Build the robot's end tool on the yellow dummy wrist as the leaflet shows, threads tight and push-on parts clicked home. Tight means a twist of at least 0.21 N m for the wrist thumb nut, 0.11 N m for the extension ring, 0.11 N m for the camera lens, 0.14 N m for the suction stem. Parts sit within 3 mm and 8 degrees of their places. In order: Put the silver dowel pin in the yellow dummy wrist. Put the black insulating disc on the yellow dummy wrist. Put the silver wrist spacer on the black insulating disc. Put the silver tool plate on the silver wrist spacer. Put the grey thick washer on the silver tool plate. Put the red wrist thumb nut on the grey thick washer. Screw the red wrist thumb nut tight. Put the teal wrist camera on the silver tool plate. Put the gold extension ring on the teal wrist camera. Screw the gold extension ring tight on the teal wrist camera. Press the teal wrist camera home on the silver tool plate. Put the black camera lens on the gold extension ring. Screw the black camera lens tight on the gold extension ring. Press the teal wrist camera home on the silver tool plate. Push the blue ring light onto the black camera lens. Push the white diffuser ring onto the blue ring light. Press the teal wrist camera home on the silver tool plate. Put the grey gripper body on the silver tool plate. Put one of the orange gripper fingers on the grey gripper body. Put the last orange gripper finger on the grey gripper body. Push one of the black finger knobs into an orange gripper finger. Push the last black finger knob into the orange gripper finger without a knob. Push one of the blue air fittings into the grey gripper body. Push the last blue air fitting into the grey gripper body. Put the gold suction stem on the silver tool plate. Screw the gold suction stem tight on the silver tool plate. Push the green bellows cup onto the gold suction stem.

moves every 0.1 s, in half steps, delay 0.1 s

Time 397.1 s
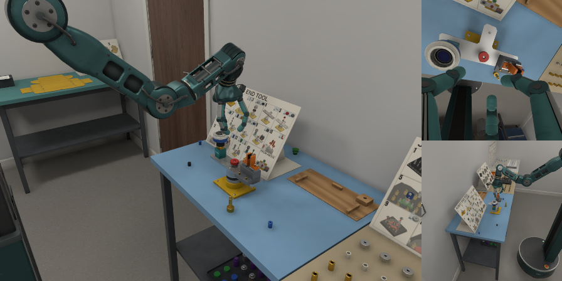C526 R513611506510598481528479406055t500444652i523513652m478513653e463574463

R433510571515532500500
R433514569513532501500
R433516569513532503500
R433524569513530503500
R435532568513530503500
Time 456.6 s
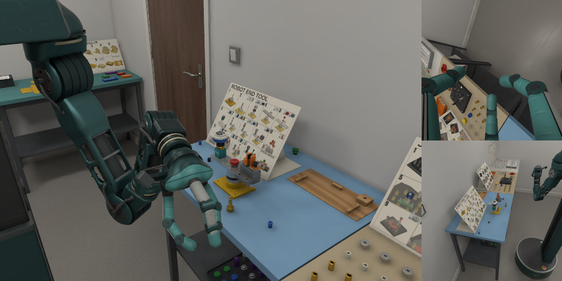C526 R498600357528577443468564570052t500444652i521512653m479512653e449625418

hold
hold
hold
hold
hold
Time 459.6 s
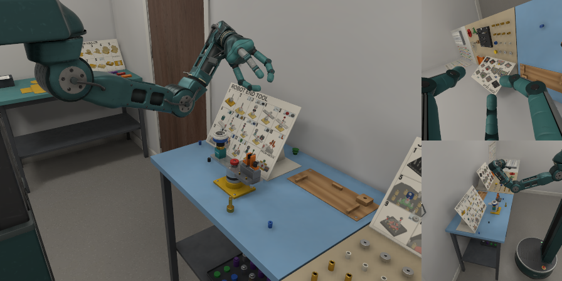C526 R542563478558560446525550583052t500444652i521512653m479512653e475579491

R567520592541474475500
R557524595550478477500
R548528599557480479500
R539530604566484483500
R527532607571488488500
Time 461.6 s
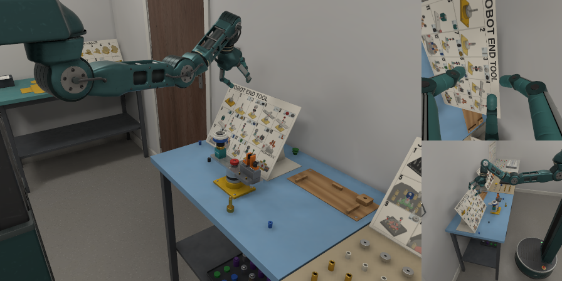C526 R528585564545581537589458483052t500444652i521512653m479512653e476559497

R418488496502546565500
R420486487497550561500
R424494478493552553500
R434532469486548541500
R450574465480542528500
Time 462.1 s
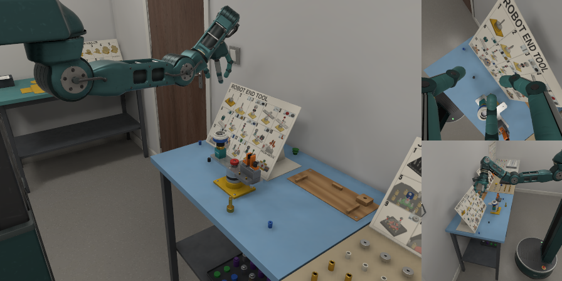C526 R505586559509598520579505438052t500444652i521512653m479512653e475566497

R466600465478530518500
R477608467480516509500
R481610468481508507500
R482610470483504506500
R487614483490504502500
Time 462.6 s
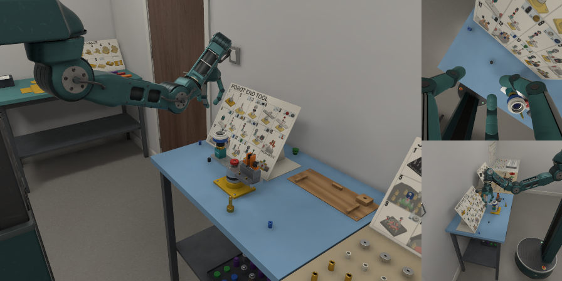C526 R497615550500600501567500426052t500444652i521512653m479512653e469586493

R496616499498508500500
R497618505500508500500
R499616504
R499608502502502500500
R500590502502502500500
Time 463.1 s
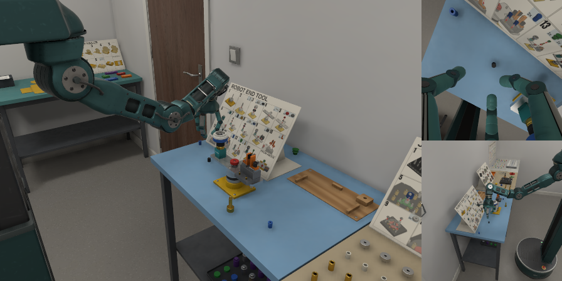C526 R496646550500600499563500423052t500444652i521512653m479512653e464597488

R500552500502502500500
hold
R500500500
hold
R500502500
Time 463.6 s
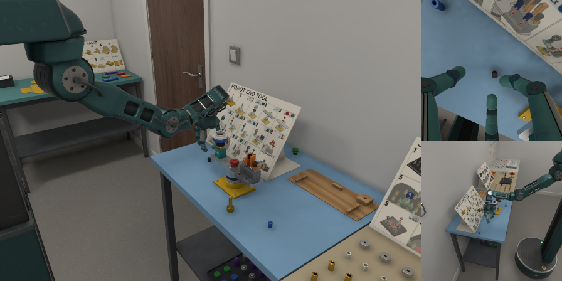C526 R496653550500600500563500422052t500444652i521512653m479512653e463599487

R500520500
R500538500
R500530500
hold
hold
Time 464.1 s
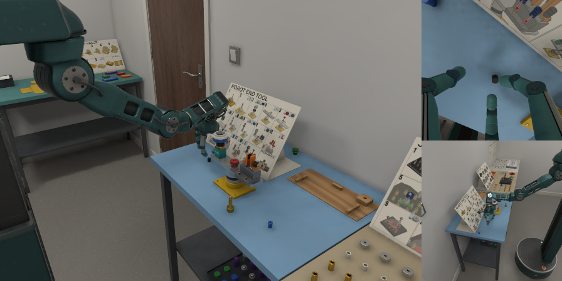C526 R497658550500600500563500422052t500444652i521512653m479512653e463599487

hold
Ri501501500m499501500
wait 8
R500518502
R500536502
R500538502
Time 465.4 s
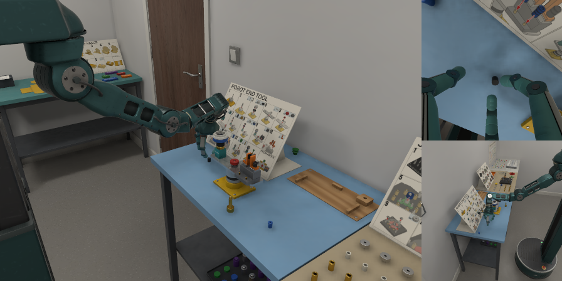C526 R497662550500600500563500422054t500444652i522512653m478513653e464598488

R500532502
R500518500
hold
R502500500
hold
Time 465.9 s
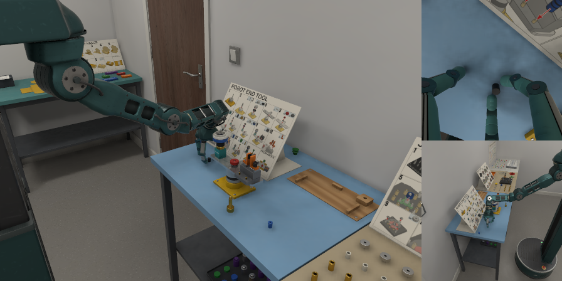C526 R497666550500600500563500422054t500444652i522512653m478513653e464597488

hold
Ri495497501m505497501
hold
Ri494497500m506497500
Ri493496499m507496499
Rm508495498
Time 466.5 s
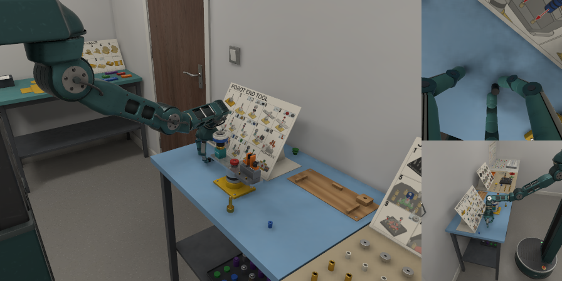C526 R497666550500600500563500422045t500444652i515509653m485509653e464597488

Rm505497499
Ri496498498m504498498
Ri495497497m504498497
Ri493496496m505497497
Ri492495496m506497497
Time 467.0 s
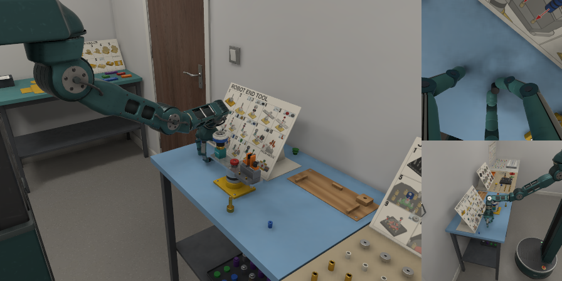C526 R497666550500600500563500422041t500444652i513508653m487508653e464597488

Ri491495496m507496497
Rm508496496
R500496500
R500482500
R500468500
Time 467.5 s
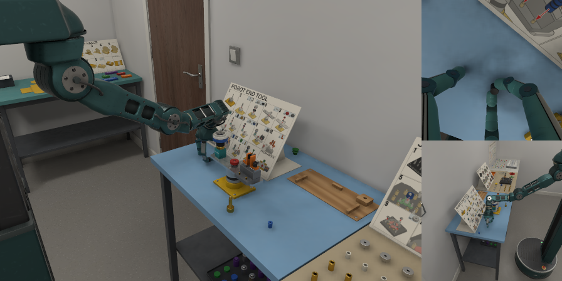C526 R497665550500600500563500422040t500444652i512507652m487508653e464597488

R500462500
R498464500
R498478500
hold
hold
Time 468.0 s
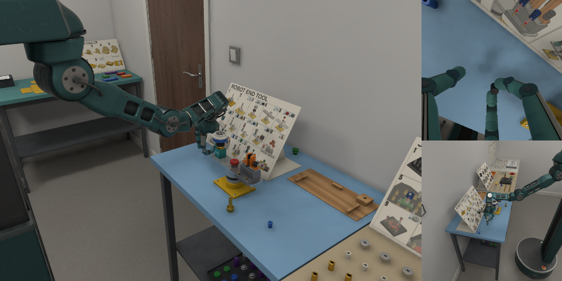C526 R497658550500600500563500422040t500444652i512507652m487508653e463598488

hold
R502494500e500494500
R500480498e500482500
R500466500e500466500
R500456500e500460500
R500450500e500460500
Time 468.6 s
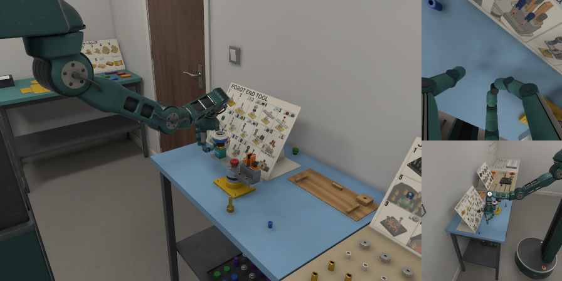C526 R497653550500600500562500422040t500444652i512507652m487508653e464592488

R500454498e500462498
R500460500e500460500
R500462500e500460500
R500460500e500460500
R500460500e500460500
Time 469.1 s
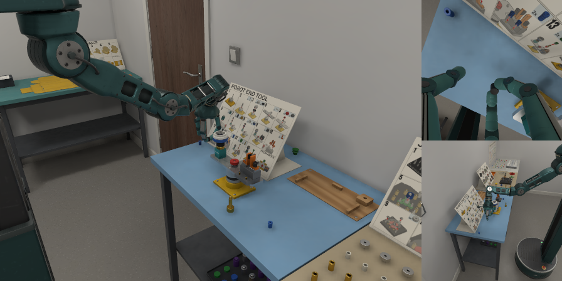C526 R497640550500600500563500422040t500444652i512507652m487508653e463581488

R500460500e500462500
R500462500e500462500
R500462500e498462500
R500462500e500462500
R500464500e500462500
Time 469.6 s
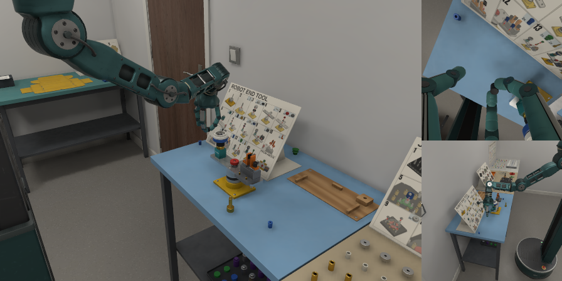C526 R497630550500600500563500422040t500444652i512507652m487508653e463571488

R500466500e500462500
R500474500e500462500
R500486500e500474500
hold
hold
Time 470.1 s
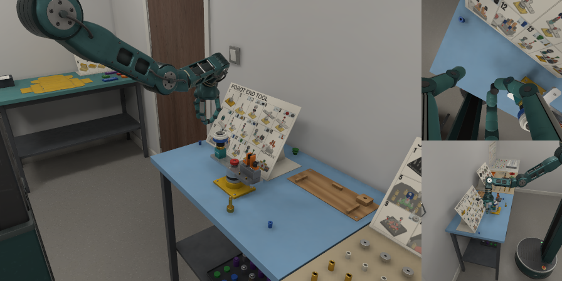C526 R497623550500600500563500422040t500444652i512507652m487508653e464563488

hold
hold
R507474486
R515452469500502500500
R529452443500504500500
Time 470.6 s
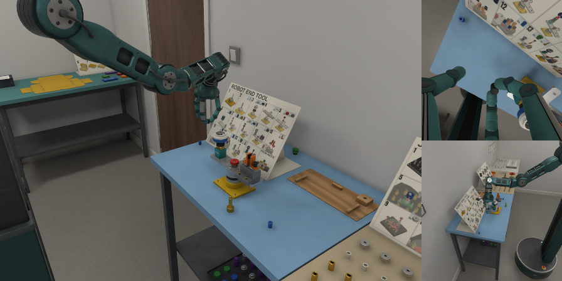C526 R498618548500600500562500422040t500444652i512507652m487508653e464565486

R542466421498506500500
R550480411498506500500
R551488409498508500500
R549494409498508500500
R549500409498506500500
